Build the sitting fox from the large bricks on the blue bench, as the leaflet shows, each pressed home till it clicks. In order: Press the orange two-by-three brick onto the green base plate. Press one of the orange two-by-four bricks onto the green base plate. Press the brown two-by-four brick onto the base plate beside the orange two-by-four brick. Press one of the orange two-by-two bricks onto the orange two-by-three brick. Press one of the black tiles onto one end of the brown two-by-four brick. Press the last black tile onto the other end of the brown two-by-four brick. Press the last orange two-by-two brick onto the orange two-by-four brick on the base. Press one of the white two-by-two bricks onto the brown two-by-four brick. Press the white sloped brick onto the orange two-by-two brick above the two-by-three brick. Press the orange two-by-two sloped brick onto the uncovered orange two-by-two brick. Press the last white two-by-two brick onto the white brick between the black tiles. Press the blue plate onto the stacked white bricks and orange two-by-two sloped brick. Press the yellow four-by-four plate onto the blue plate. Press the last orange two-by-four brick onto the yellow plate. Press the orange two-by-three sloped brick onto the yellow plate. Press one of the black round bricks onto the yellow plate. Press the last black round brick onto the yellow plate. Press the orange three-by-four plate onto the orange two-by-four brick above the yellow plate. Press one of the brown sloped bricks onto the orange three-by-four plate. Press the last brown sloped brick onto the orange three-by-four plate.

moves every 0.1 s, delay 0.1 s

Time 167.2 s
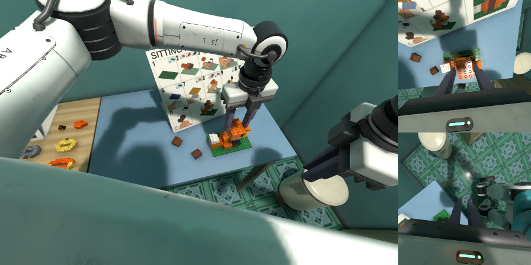C557 R565588277500600500450500414017e630535241 L530601321500600500597500525056e456523315 E512557

L480485491500496500500
L466493485500492500500
L454500481500488500496e457489502
L448507479499487501500
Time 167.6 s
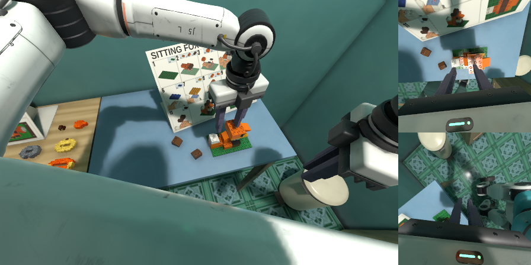C557 R565588277500600500450500414017e630535241 L517597315501600501593499536049e442518316 E512557

L452519480499487501500
L460530483499487500500
L472536488499489500500
L483537492499491501500
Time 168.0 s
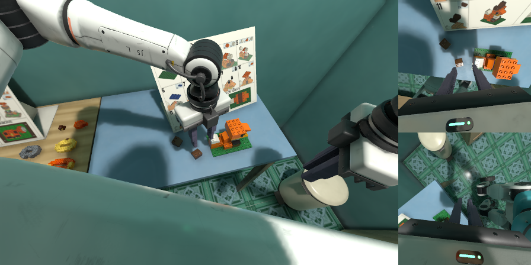C557 R565588277500600500450500414017e630535241 L499609308501600500585499553049e427521315 E512557

L491531496500493501500
L496522498500496501500
L498511499
L500503500500500500500
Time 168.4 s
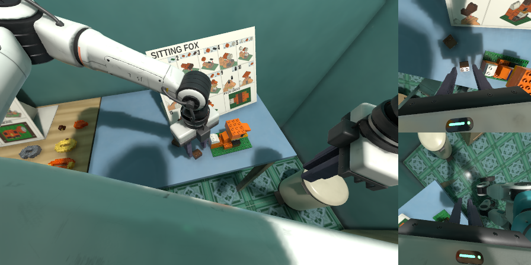C557 R565588277500600500450500414017e630535241 L497619307500600500581500559049e427527316 E512557

hold
hold
L500508500
L500515500
L500516499
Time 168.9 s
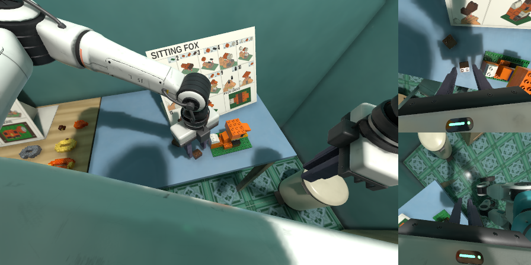C557 R565588277500600500450500414017e630535241 L497622307500600500581500559049e427529316 E512557

L500513500
L500508500
hold
hold
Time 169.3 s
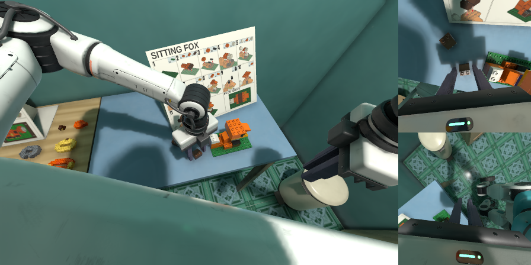C557 R565588277500600500450500414017e630535241 L497626307500600500581500559049e428531316 E512557

L500499500500501500460
L500500500500500500460
L500501500500500500460
hold
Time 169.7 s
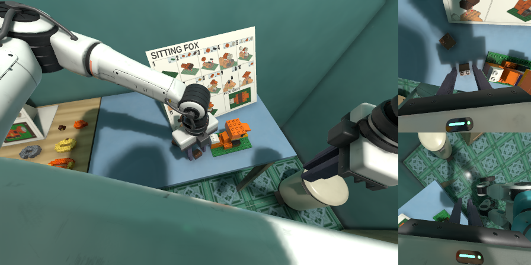C557 R565588277500600500450500414017e630535241 L497626307500600500581500558049e428531316 E512557

hold
L500500500500500500469
hold
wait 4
L501489500500502500500
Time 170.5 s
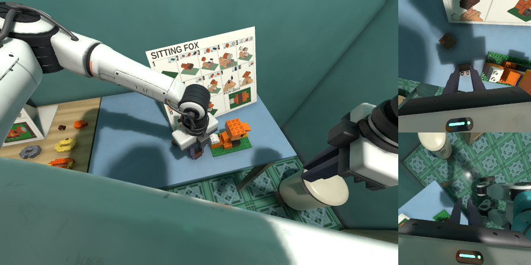C557 R565588277500600500450500414017e630535241 L497626307500600500581500558030e428531316 E512557

L503476501500504500500e500483499
L509464503500507500500
L515457504500510500500
L525456507500511500500
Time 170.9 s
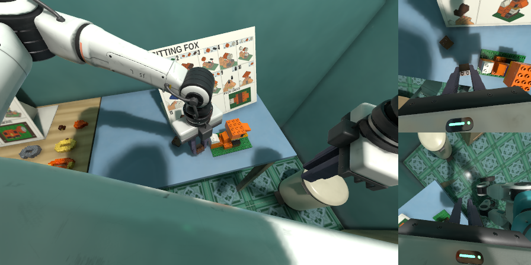C557 R565588277500600500450500414017e630535241 L501611308500600500587500550030e429523316 E512557

L533460510500511500500
L540469512500511500500
L544479513500511500500
L541487513500510500500
